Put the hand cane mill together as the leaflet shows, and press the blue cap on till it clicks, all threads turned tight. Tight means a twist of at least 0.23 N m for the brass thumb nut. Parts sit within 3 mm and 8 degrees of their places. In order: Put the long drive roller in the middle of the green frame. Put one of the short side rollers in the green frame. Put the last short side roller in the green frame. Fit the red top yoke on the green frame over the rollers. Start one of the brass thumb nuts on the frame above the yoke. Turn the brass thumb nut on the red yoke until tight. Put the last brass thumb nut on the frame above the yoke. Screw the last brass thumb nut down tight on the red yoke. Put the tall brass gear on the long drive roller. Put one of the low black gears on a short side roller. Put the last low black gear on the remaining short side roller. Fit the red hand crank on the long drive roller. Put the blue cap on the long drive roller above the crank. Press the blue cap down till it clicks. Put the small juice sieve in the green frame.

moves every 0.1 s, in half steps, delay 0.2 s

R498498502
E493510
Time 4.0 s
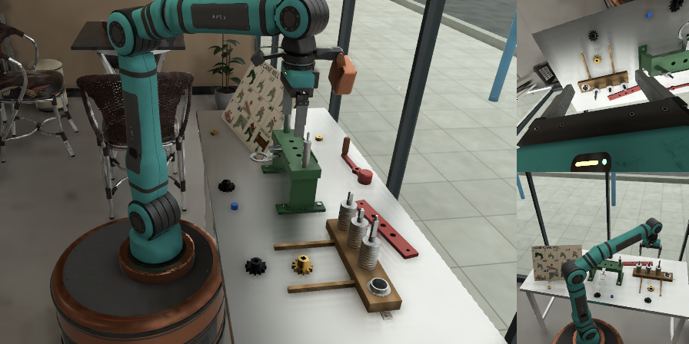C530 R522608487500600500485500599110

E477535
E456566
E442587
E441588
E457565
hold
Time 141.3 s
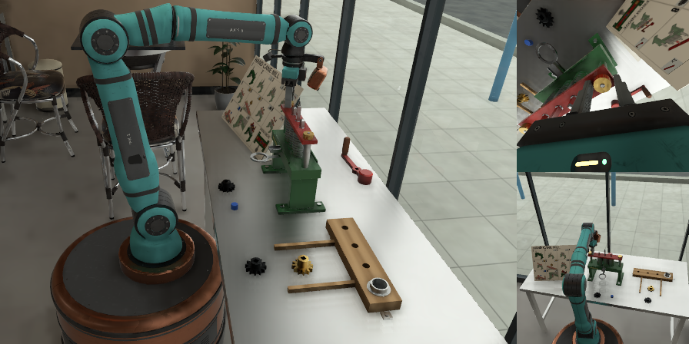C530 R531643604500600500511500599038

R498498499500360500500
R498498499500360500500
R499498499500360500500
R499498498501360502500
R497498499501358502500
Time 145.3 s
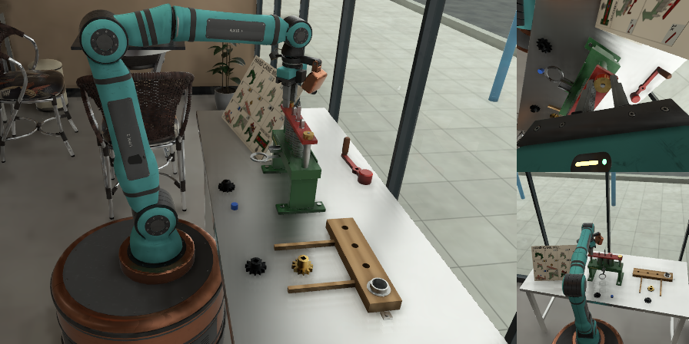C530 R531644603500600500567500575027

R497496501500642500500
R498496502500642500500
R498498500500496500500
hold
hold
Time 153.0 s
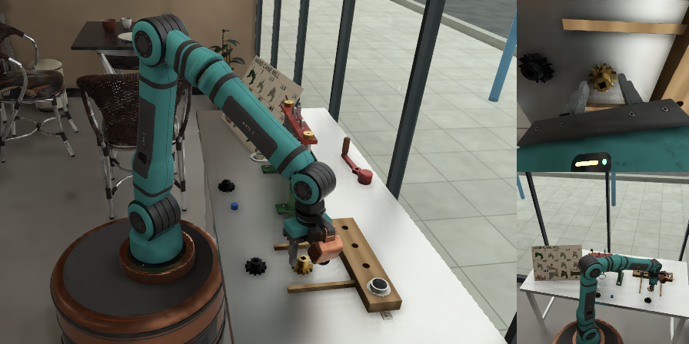C530 R536700477500600500591500542054

hold
R499498502500500500462
hold
hold
hold
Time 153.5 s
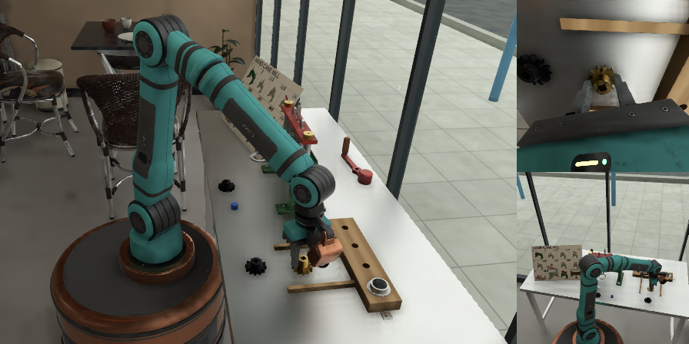C530 R536701477500600500591500542029

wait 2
R497484501
R498468504
R499438513
R498416528498502499500
R496398551500506500500
R497392573500510500500
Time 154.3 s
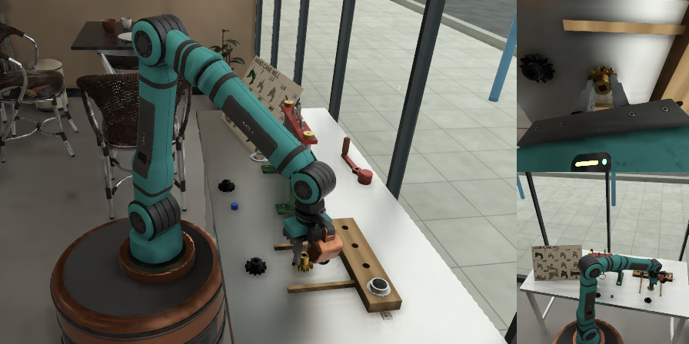C530 R536697478500600500591500542027

R499390587500512500500
R498390592500512500500
R498392592500510500500
R497392591502510501500
R498392593503510499500
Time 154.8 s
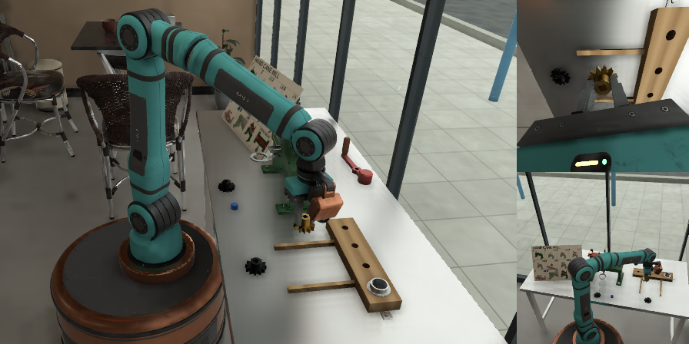C530 R536676492500600499593500536027

R499392595503512499500
R498392594501512498500
R498392594500512500500
R498392593500510500500
R497392595502510501500
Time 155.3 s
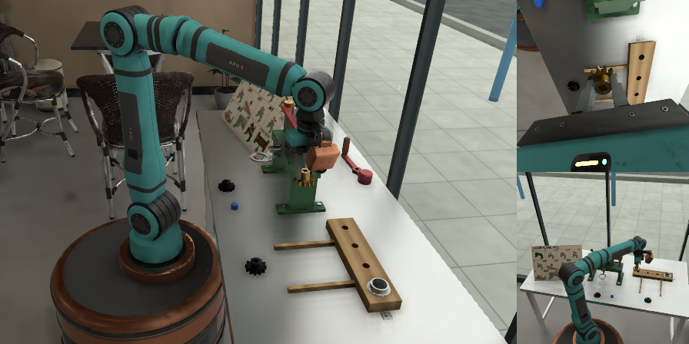C530 R536653512500600500596500528027

R498398597502512500500
R500404603502512500500
R500420613500514500500
R500436624502514500500
R499446630502516500500
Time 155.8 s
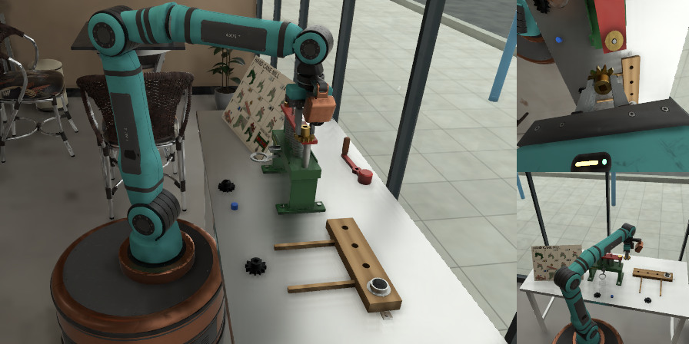C530 R536632532500600500598500520027

R499452632502516500500
R499454627502516498500
R499458619502514498500
R499468600502512500500
R499482578502510500500
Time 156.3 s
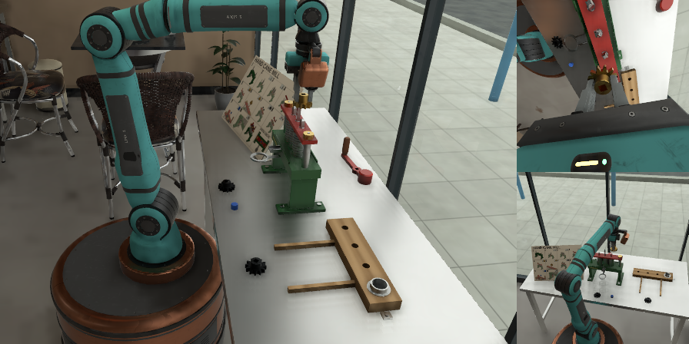C530 R536620558500600499600500509027

R500512550
R499534528
R500540512
R500532504500500500500
R500516500
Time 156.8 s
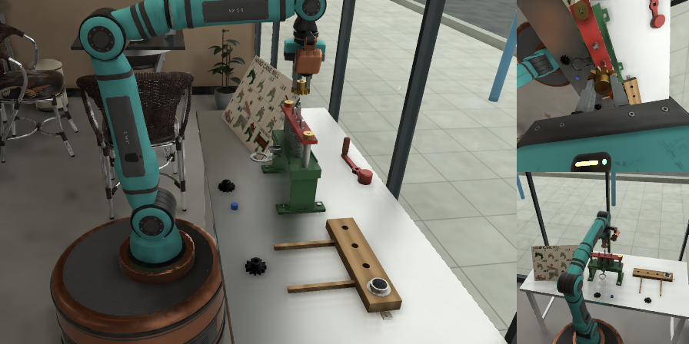C530 R536618574500600500600500502027

R498506500
hold
hold
hold
hold
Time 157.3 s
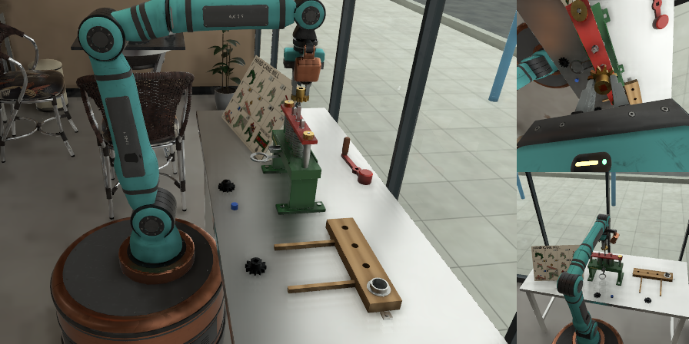C530 R536623575500600500600500502027

hold
hold
hold
R498498498
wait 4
R498498498
R496500496500498500500
R496504496
R498506498
R498510500
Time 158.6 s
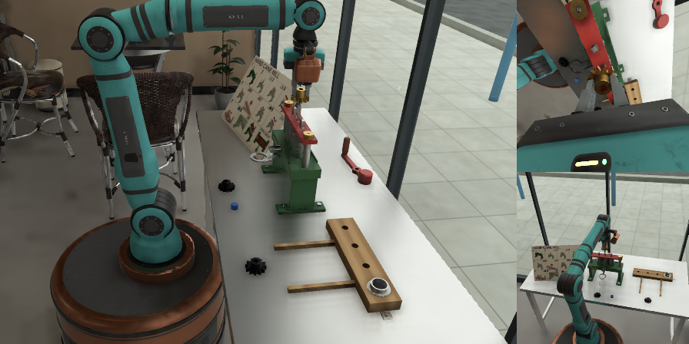C530 R536624574500600500600500502027

R498510500
R498510500
R498510500
R498510500
R498510500
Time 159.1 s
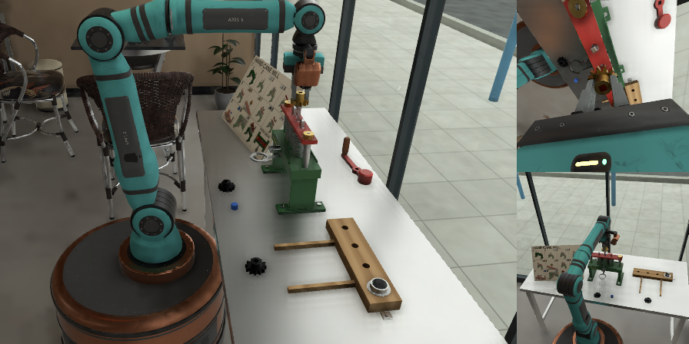C530 R536626574500600500600500503027

R498510500
R498510500
R498510500
R498510500
R498510500
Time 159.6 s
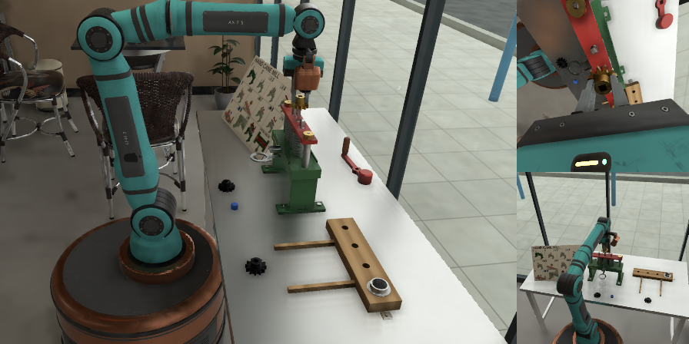C530 R536629574500600500600500503027

R498510500
R498510500
R498510500
R498510500
R498510500
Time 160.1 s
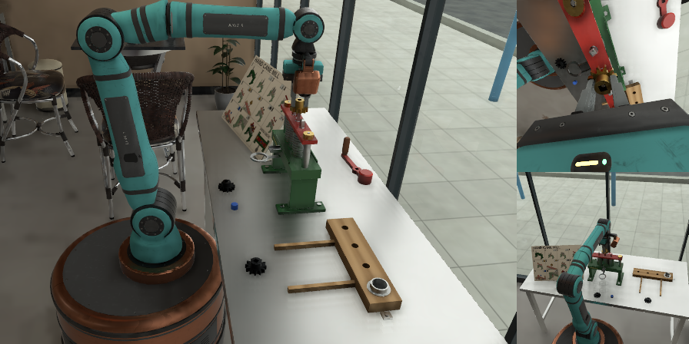C530 R536632574500600500600500503027

R498510500
R498510500
R498510500
R496510500
R496510500
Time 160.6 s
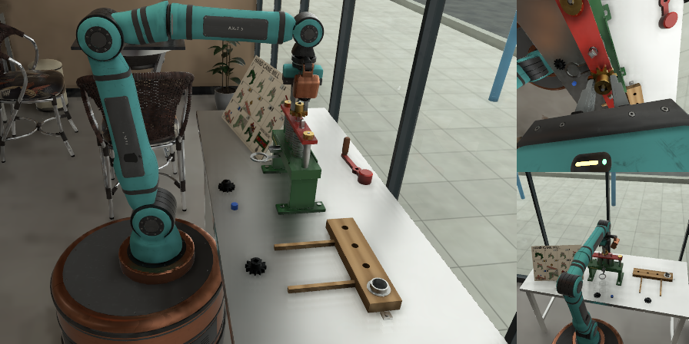C530 R536635574500600500600500503027

R498510500
R498510500
R498510500
R498510500
R498508500
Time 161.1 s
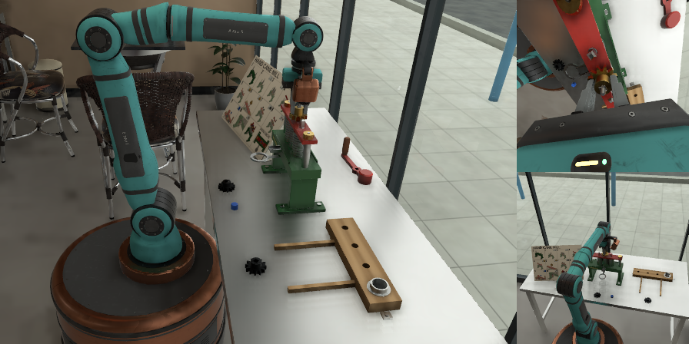C530 R536638574500600500600500503027

R498506500
hold
hold
hold
R498498500500500500515
hold
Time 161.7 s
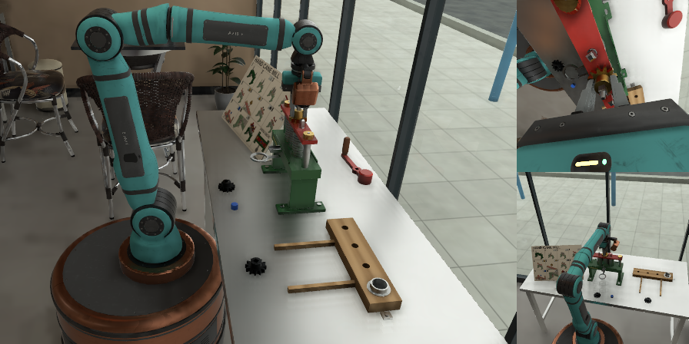C530 R536640574500600500600500503027

hold
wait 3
R498488500
R498474500
R498450500
R498432500
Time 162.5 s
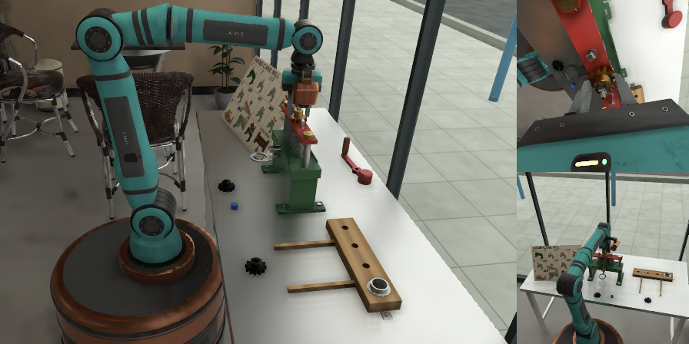C530 R536640574500600500600500503042

R498426500
R498430500
R498448500
R498464500
hold
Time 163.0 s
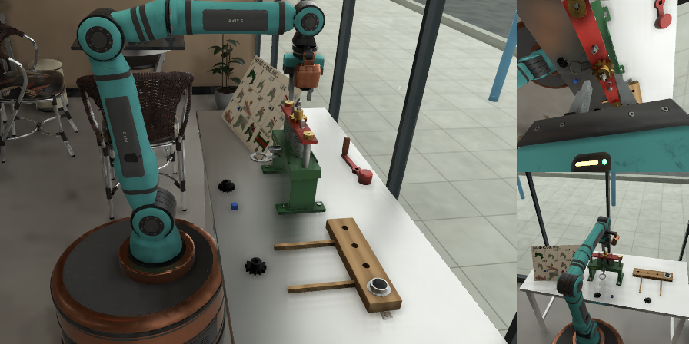C530 R536626574500600500600500503042

hold
hold
hold
B496498500
B486491500
R496496498 B472482500
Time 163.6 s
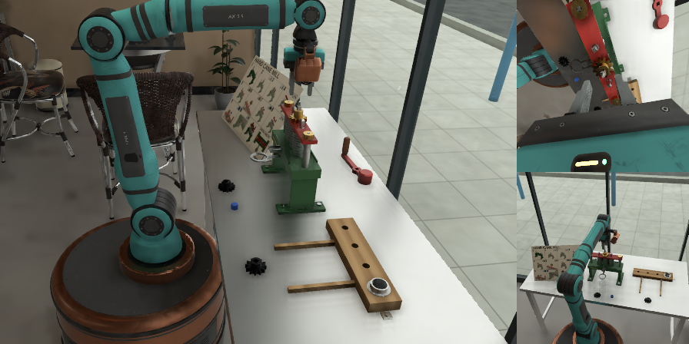C530 R536623574500600500600500503042

B459475500
B453471500
B454472500
B463476500
B476485500
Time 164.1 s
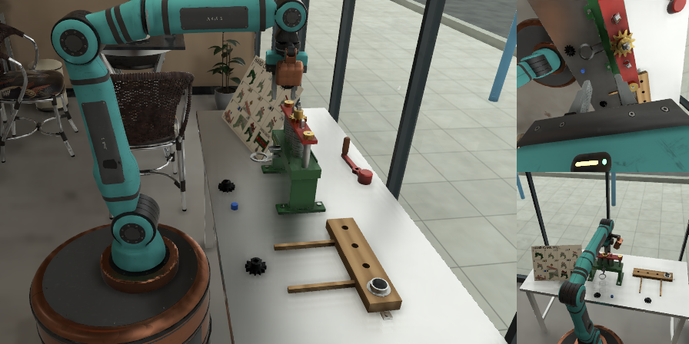C530 R520623561500600500600500503042

hold
hold
hold
hold
hold
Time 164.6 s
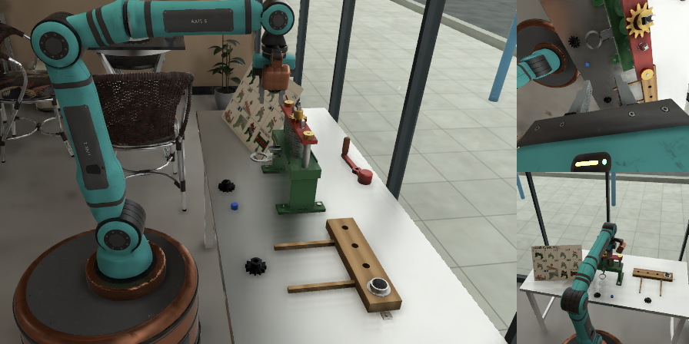C530 R514623555500600500600500503042

hold
hold
R496508490500500500512
R495518476
R493540452500498500500
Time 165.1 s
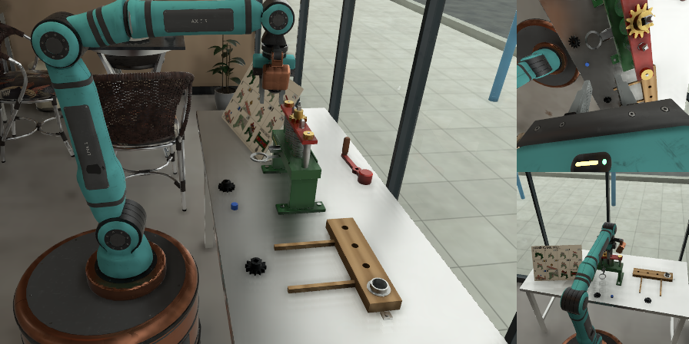C530 R514623555500600500600500503044

R492560430500496500500
R489578410500494500500
R488586399
R487588393498496500500
R486590393498496500500
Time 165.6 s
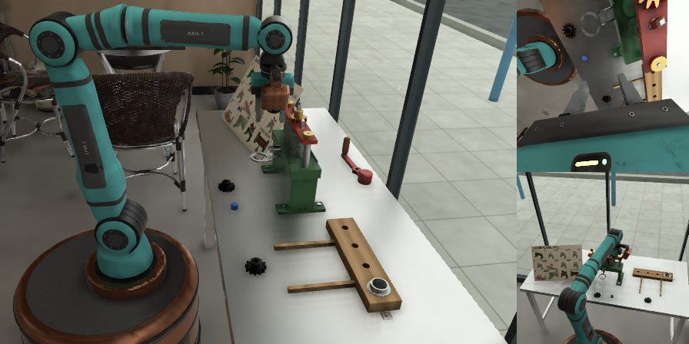C530 R513634543500600501600500505054

R486590393498494500500
R487592393498494498500
R488592393498494498500
R487592393
R488592392498494500500
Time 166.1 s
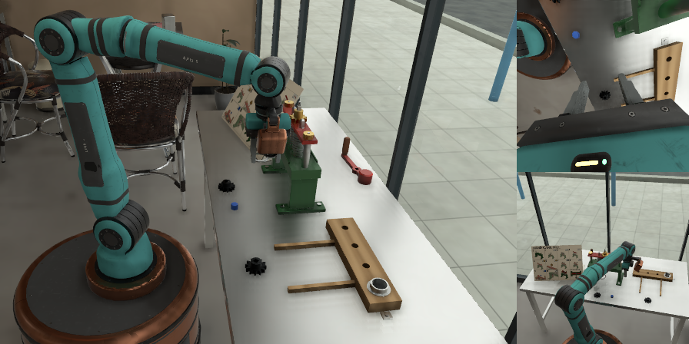C530 R510654520500600501600500509054

R489590392
R487590392498494500500
R486592392498496500500
R488588396498494500500
R489584402
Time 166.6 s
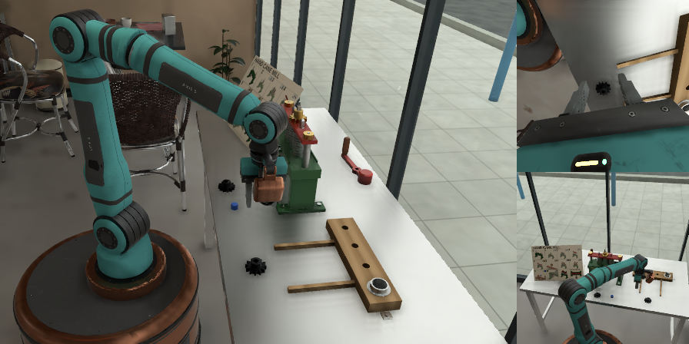C530 R508674497500600501599500513054

R491572416498496500500
R492558430498496500500
R493542450
R495526467
R497512483
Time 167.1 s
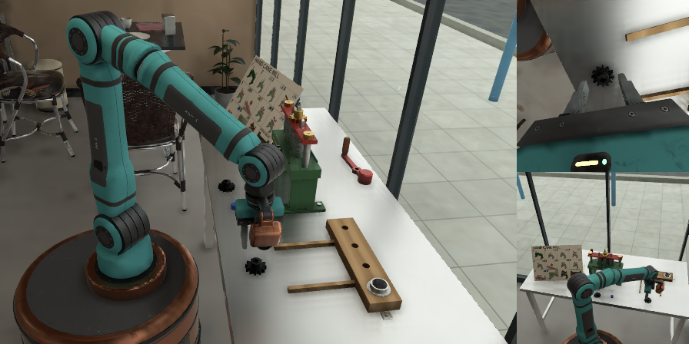C530 R506690478500600501599500516054

R497504493
hold
hold
hold
hold
hold
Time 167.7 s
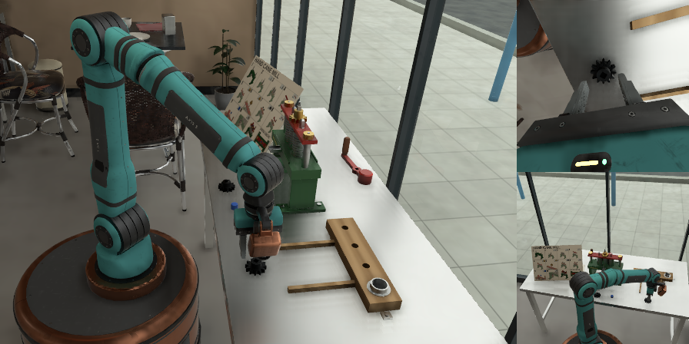C530 R506693475500600500599500516054

hold
hold
R499496504
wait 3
R500508502
R499518504498498500500
R499534506
R499540506
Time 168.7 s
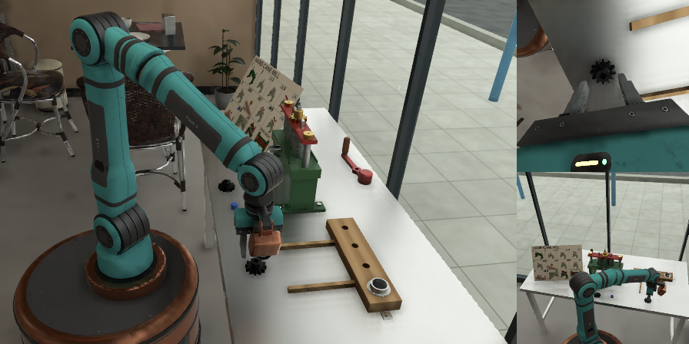C530 R506694475500600500599500516054

R499538504
R500528502
hold
hold
hold
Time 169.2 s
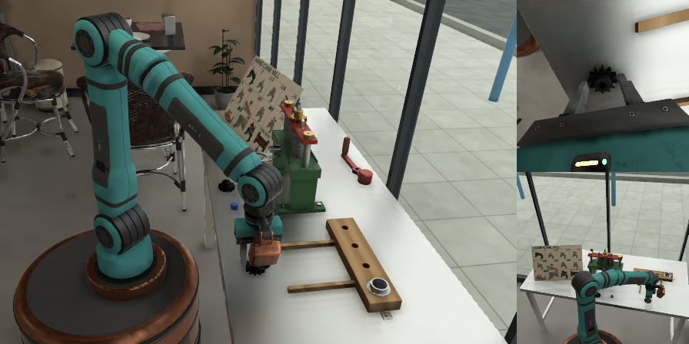C530 R506701476500600500599500517054

R498498502500500500462
hold
hold
hold
hold
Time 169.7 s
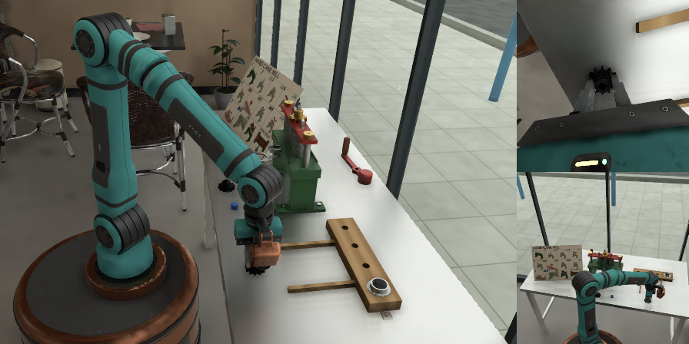C530 R506702476500600500599500517028

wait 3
R498484500
R500468502
R502440513500502500500
R507418528500506500500
R518402552500510500500
R525398573500514500500
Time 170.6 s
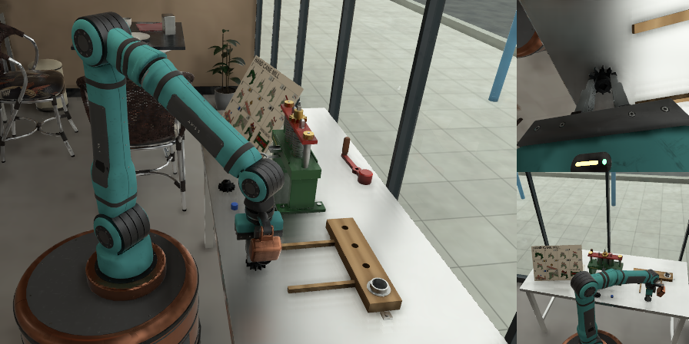C530 R506696477500600500599500516028

R532400589500516500500
R533400595500518500500
R533400598500518500500
R533398597502518498500
R534400597502516498500
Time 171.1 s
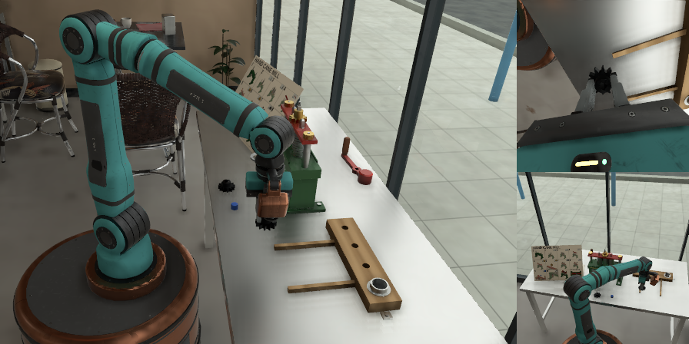C530 R512675493500600499600501506028

R534400597502516498500
R535400598502516500500
R533398597502518500500
R533400596502518500500
R534400596500518500500
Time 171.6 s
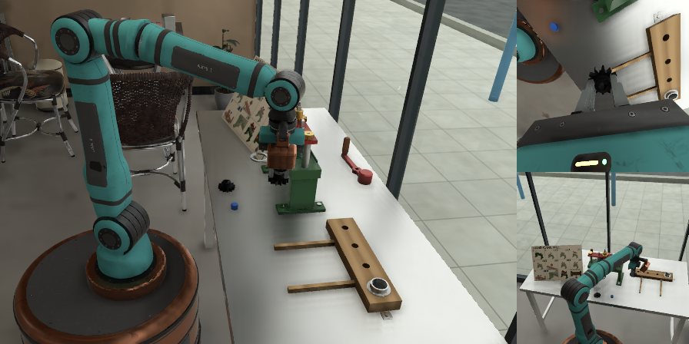C530 R520655513500600499600500493028

R535402597500518500500
R536404600502518500500
R538416607502520500500
R540430614502520500500
R543450618502522500500
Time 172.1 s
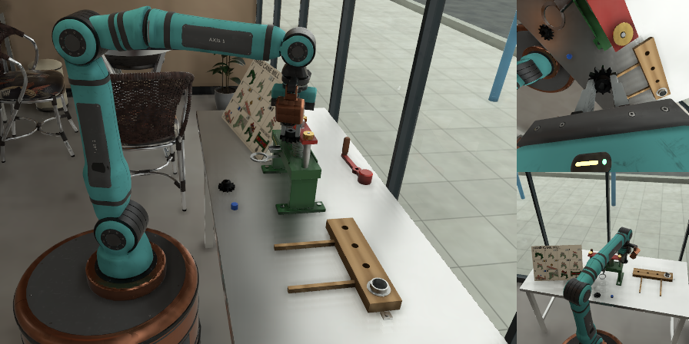C530 R527636532500600499598500481028

R542464615502522500500
R536476602502520499500
R529490583502516499500
R518514555
R509536529
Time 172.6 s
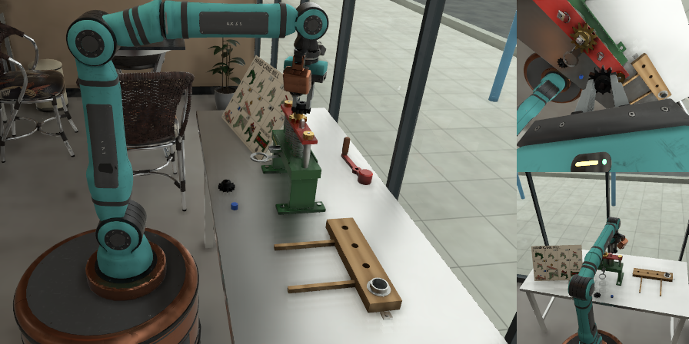C530 R536625557500600499594500465028

R503544512
R501536502
hold
hold
hold
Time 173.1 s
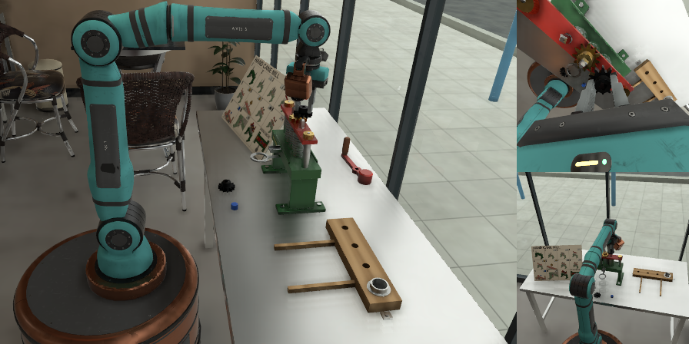C530 R538632563500600500593500462028

hold
R498498501
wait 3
R497496499
hold
hold
R498498496
R498500494
R498502494498502501500
R497504497
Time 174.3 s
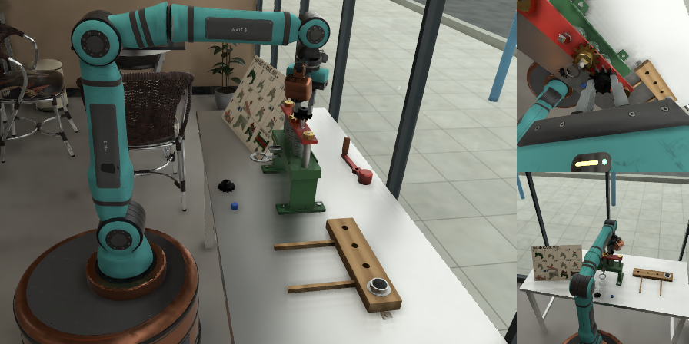C530 R538633563500600500593500462028

R497508499
R498510501
R498510501
R498508501
R497508499
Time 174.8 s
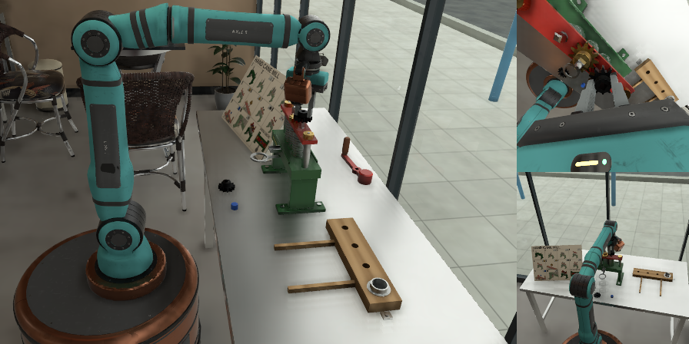C530 R538635562500600499592500462028

R499510498
R499512498
R499512498
R499510498
R497510499
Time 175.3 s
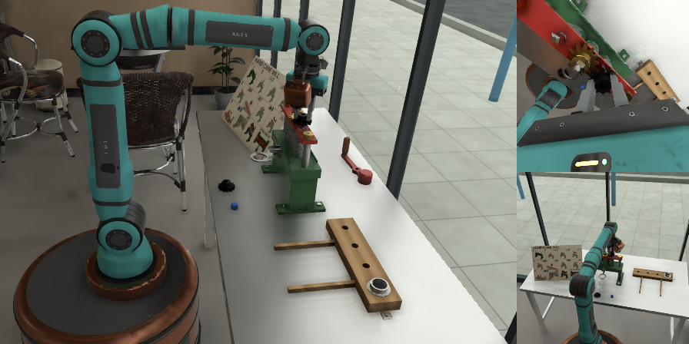C530 R538637562500600500592500462028

R497508499
R497510499
R499506498
R499504498
hold
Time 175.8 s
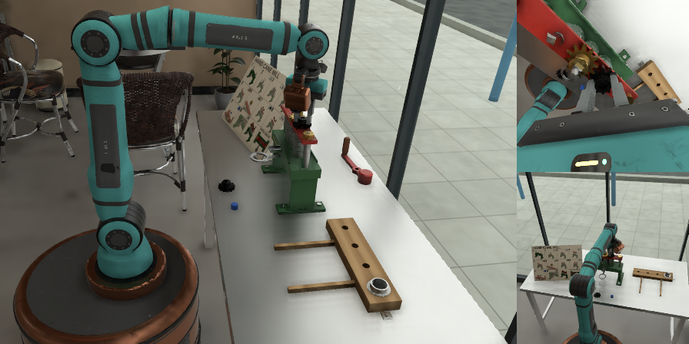C530 R538640562500600500592500462028

hold
hold
R497498499499500498514
hold
hold
hold
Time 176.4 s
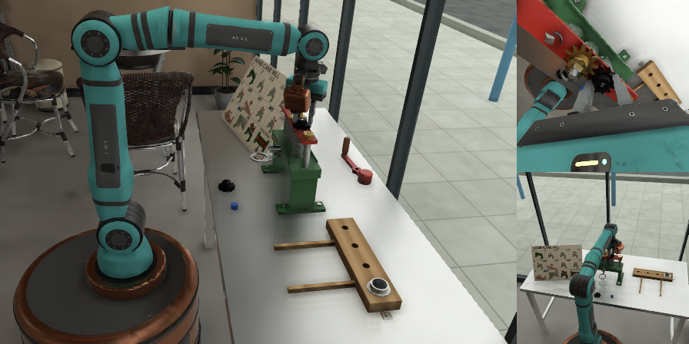C530 R538641562500600500592500462042

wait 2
R497486499
R497472499500500500512
R497450499
R492438501
R472442505500502500500
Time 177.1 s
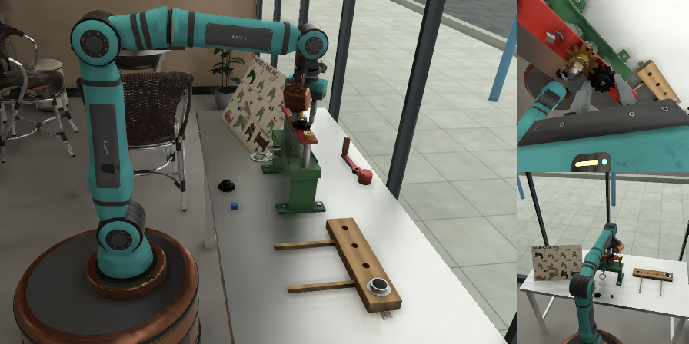C530 R538639562500600499592500462051

R446460510500506500500
R420484512500508500500
R408506514500510500500
R405540514500510500500
R407568514500512500500
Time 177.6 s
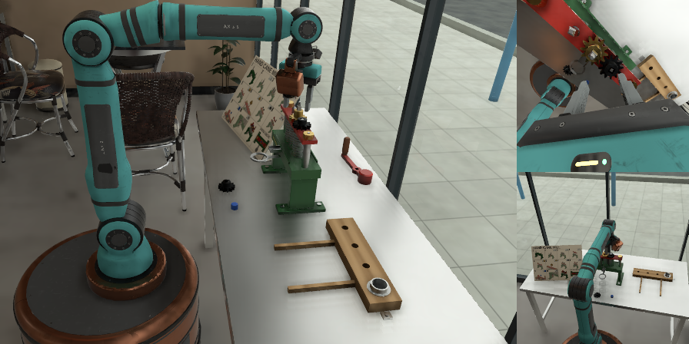C530 R531630563500600499591500459054

R409588513500512500500
R409594515501510502500
R408596515501510502500
R409598514500510500500
R411600514500512500500
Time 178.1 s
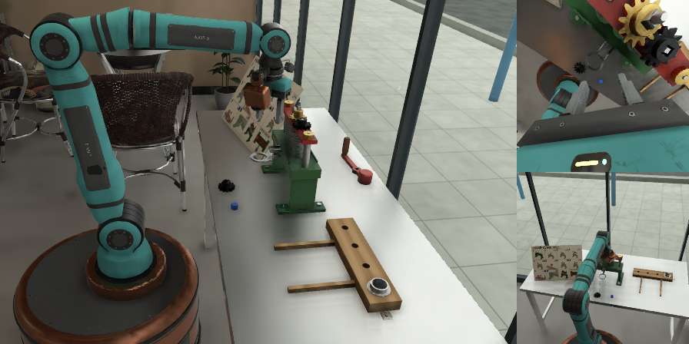C530 R511643566500600499588499452054

R415604513502510499500
R425608511503508501500
R434614509500506500500
R448614508500506500500
R457610507
